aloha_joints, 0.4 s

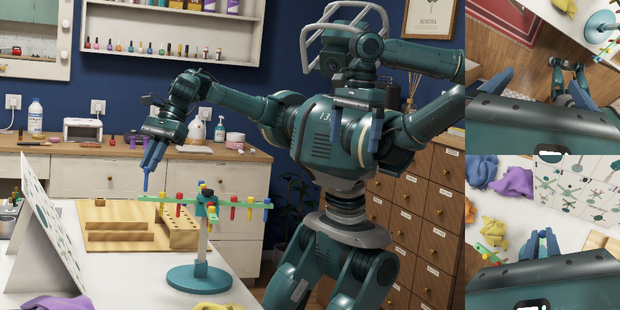R joints 107 16 -99 77 -94 66 -137, 611 -13 293, 48 18 -86, 34 -94 0, 15. L joints 13 128 13 114 -45 96 -153, 297 349 418, 0 0 -100, 0 -100 0, 110. Torso joints 410. Base. Camera 1265 1336 603, -54 -82 -17, -84 54 10
[0.224, 2.239, 0.222, 1.992, -0.777, 1.675, -2.677, 1.00, 1.864, 0.284, -1.735, 1.337, -1.632, 1.152, -2.387, 0.14, 0.410, 0.000, 0.000, 0.000]

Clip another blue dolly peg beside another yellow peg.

[0.224, 2.239, 0.223, 1.992, -0.777, 1.675, -2.677, 1.00, 1.845, 0.281, -1.744, 1.333, -1.647, 1.134, -2.383, 0.00, 0.410, 0.000, 0.000, 0.000]
